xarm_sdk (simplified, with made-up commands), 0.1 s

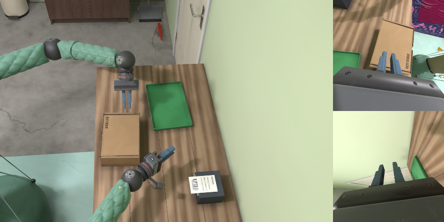R 868 -463 180, 97 26 -1, -2 6 -100, 24. L 797 -160 169, -27 -65 -71, -92 39 0, 12. Base. Camera 469 -1050 1382, 31 52 -80, 89 -45 6
right.set_servo_cartesian([867.9, -463.0, 180.2, -90.5, 3.7, -75.2])
right.set_gripper_position(189)
left.set_servo_cartesian([796.6, -159.8, 169.5, -179.8, -45.2, -112.9])
left.set_gripper_position(93)
base.move(0.0, 0.0, 0.0)

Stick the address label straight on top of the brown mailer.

right.set_servo_cartesian([858.8, -511.6, 139.9, -95.6, 3.1, -91.0])
left.set_servo_cartesian([796.5, -159.9, 169.9, -179.8, -45.2, -112.9])
base.move(0.0, -0.1, 0.0)
